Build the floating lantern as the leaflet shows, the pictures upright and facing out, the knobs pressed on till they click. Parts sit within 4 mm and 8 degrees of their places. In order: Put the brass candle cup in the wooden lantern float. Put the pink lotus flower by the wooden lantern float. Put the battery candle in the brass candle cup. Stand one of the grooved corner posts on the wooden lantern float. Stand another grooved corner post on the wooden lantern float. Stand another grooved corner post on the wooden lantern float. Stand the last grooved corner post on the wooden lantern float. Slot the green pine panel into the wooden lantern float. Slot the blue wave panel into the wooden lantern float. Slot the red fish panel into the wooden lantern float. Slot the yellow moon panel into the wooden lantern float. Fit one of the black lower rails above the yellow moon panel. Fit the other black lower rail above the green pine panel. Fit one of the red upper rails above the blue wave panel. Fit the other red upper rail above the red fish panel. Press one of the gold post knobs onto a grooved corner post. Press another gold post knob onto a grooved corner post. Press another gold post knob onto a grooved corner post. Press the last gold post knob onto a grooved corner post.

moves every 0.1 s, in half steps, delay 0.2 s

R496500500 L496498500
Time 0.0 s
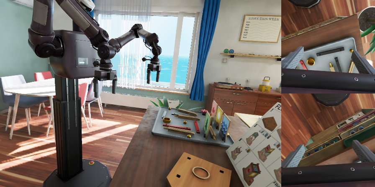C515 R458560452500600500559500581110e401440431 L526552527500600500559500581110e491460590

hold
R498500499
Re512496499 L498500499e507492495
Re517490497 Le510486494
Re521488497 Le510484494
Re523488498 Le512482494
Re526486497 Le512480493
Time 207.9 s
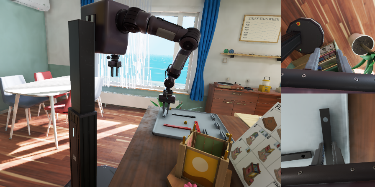C515 R552600514501600500404501527017e560479457 L447557595500600500570500571036e383467623

R519454387499478502500
R519462383500474500500
R518464384500474500500
R516462383500474500500
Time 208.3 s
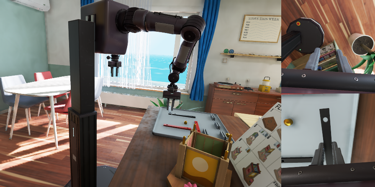C515 R555590496500600500401500514017e555471438 L447557595500600500570500571036e383467623

R513462384498472499500
R509462384498470499500e413474423
R507462384500470500500e409478434
R505462383500470500500e411478446
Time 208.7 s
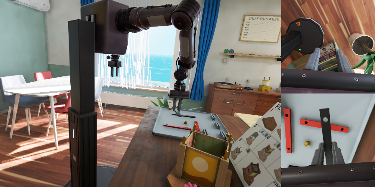C515 R559582470500600500400500493017e538463417 L448557595500600500570500571036e383467623

R503462384500470500500e419470461
R500464385500470500500e427468472
R499462382498468499500
R498462384498470499500
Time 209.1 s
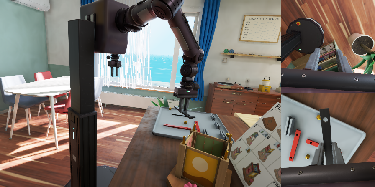C515 R561573444500600501404500471017e518457404 L447557595500600500570500571036e383467623

R494462384500470500500
R492464383500470500500e457466497
R487468383498470499500e467472500
R486474382498472499500e481476502
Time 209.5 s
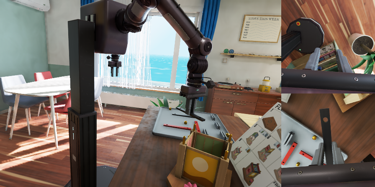C515 R561565418500600500414500449017e504449401 L448557595500600500570500571036e383467623

R485480379500472500500e494480504
R482486380500474500500
R477492381498476499500
R476498380498476499500
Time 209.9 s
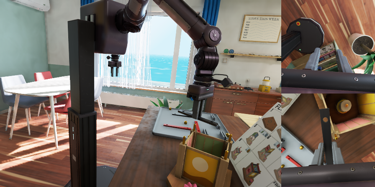C515 R558559391500600500427500431017e500444401 L447557595500600500570500571036e384467623

R477502387498478499500
R480508408498484499500
R485512435498490499500
R490510466
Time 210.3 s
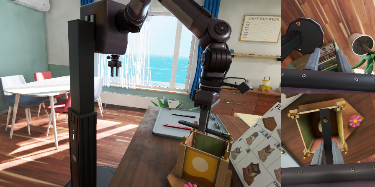C515 R554559365500600500441500419017e504444402 L448557595500600500570500571036e384467623

R495506491500498500500
R497502501
R497500501
hold
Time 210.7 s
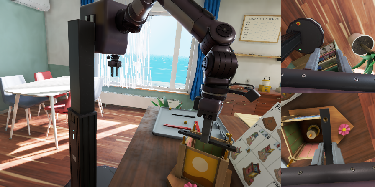C515 R552562356500600500445500416017e507447402 L448557595500600500570500571036e383467623

hold
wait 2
R495498502
hold
hold
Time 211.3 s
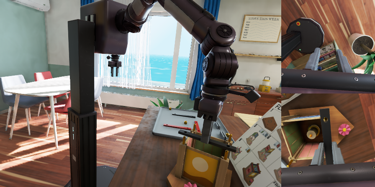C515 R552562356500600500445500417017e507447402 L448557595500600500570500571036e383467623

hold
R497500501
R498504499
R498508499
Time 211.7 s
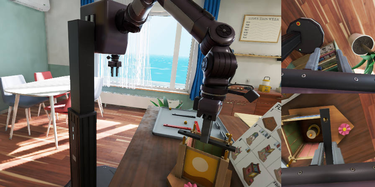C515 R552562356500600500445500417017e507447402 L448557595500600500570500571036e383467623

R498508499
R497508501
R497508501
R497508501
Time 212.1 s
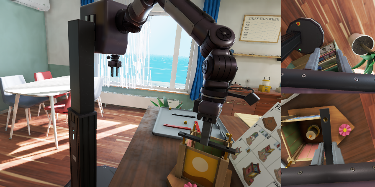C515 R552564356500600500445500417017e508449402 L448557595500600500570500571036e383467623

R497508501
R497508501
R496508498
R496508498
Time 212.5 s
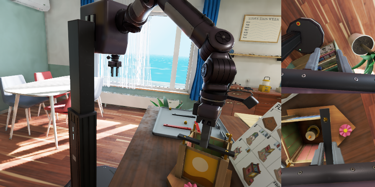C515 R552566356500600500445500417017e508450402 L448557595500600500570500571036e383467623

R497508501
R497508501
R496508500
R497508501
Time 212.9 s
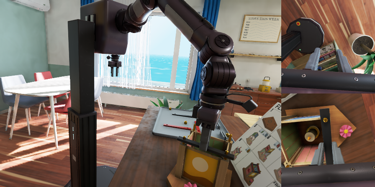C515 R552569356500600500445500417017e509452402 L448557595500600500570500571036e383467623

R497508501
R497506501
R498502499
hold
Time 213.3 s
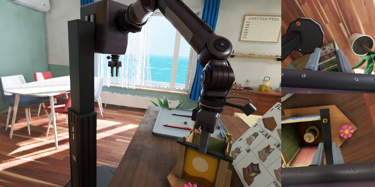C515 R552570356500600500445500417017e510453402 L448557595500600500570500571036e383467623

hold
R498498499
R497498501500500500510
R496496500
Re495506497
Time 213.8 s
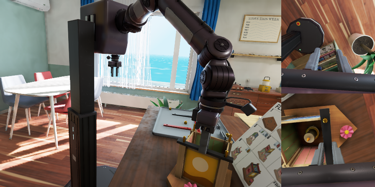C515 R552570356500600500445500417017e510453402 L448557595500600500570500571036e384467623

hold
hold
hold
hold
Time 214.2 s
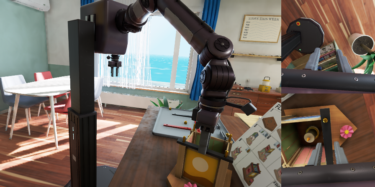C515 R552570356500600500445500417027e509454401 L448557595500600500570500571036e383467623

R498484499
R499468506
R502454537500498500500
R509450573500496500500
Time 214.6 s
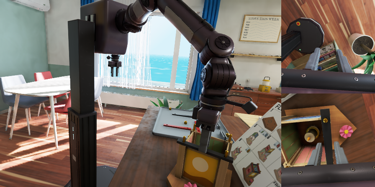C515 R552568356500600500445500417027e509453401 L448557595500600500570500571036e383467623

R516466601500494500500
R520486616500494500500
R523500619503494499500e491492500
R523508618503492499500e500502500
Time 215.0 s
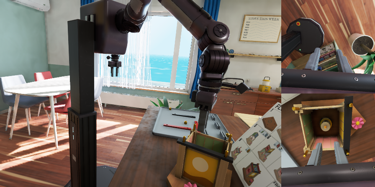C515 R555560374500600499448499415027e503443402 L447557595500600500570500571036e383467623

R522512617500492500500e511508501
R519516618500492500500e520512501
R520520616502492501500e532518502
R519524618502492501500e546524506
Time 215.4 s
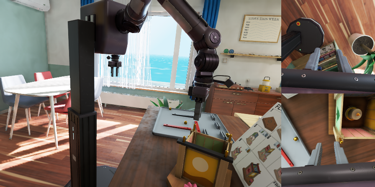C515 R561562400500600499453500412027e503442402 L448557595500600500570500571036e384467623

R522526617500492500500e554532508
R521526614500492500500
R521528614500490500500
R520528616500490500500
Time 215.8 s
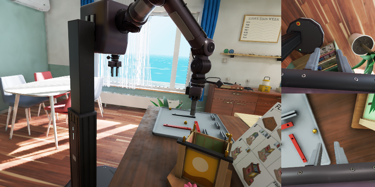C515 R566567426500600500458500409027e513447403 L448556595500600500570500571036e384467623

R520526616501492498500
R518526615501492498500
R518528615502492501500
R521528614500492500500
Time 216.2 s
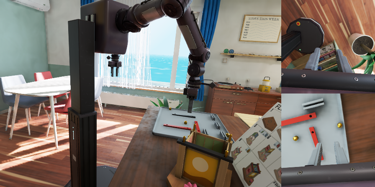C515 R571574452500600500465500406027e528455410 L448557595500600500570500571036e384467623

R521528614500492500500
R521526614500492500500
R521526614501492498500
R520526616501492498500
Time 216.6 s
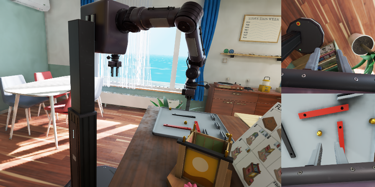C515 R576581477500600500471500404027e545465423 L448557595500600500570500571036e383467623

R519528613500494500500e547538600
R517528608500494500500
R517528586
R508528557501498498500
